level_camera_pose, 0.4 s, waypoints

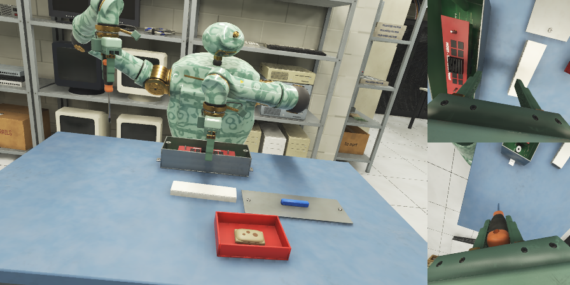R -313 189 947, 0 100 -1, 60 -1 -80, 31. L 28 360 843, 0 100 2, -2 2 -100, 72. Base. Camera 463, 4 36 93, 99 -12 0
R422547487500600499560499420031 L507590461500600502498502400072 B500500500

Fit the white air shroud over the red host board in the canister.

R422547487500600499560499420000 L508593440500600501497501400072
